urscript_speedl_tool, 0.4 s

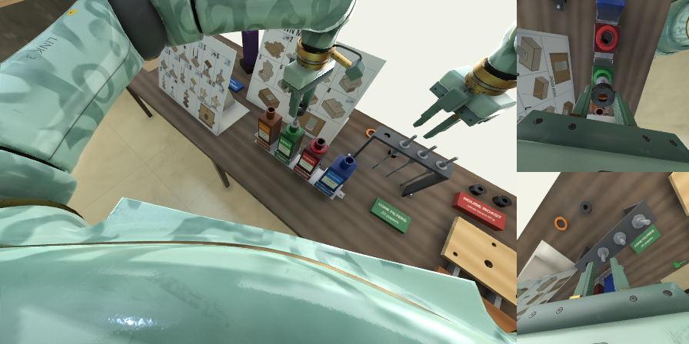R 415 337 283, 0 100 0, 30 0 -95, 28. L 106 330 344, 1 100 0, -76 0 -65, 37. Base. Camera 569, 0 90 43, 100 0 0

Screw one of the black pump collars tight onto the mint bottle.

speedl(in_tool([0.000, 0.001, 0.037, 0.00, 0.00, 0.00]), a=5) # right
rq_move(191) # right
speedl(in_tool([-0.001, -0.001, 0.034, 0.00, -0.03, 0.00]), a=5) # left
rq_move(179) # left
set_base([0.000, 0.000, 0.000])
